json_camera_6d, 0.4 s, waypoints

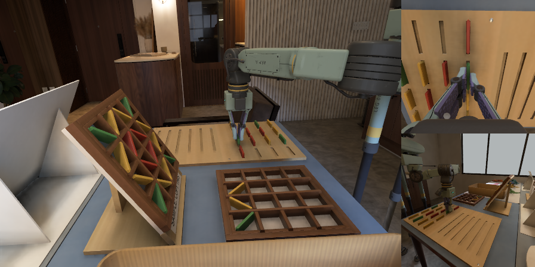R 127 1 816, 5 92 39, -100 6 0, 6. Base. Camera 354, -5 -92 -38
{"arm": {"position": [0.127, 0.001, 0.816], "rotation": [0.025, 0.385, -0.923, -0.998, 0.055, -0.004], "gripper": 0.006}, "base": [0.000, 0.000, 0.000]}

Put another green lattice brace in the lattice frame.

{"arm": {"position": [0.117, -0.019, 0.761], "rotation": [0.196, 0.365, -0.910, -0.979, 0.123, -0.162], "gripper": 0.000}, "base": [0.000, 0.000, 0.000]}
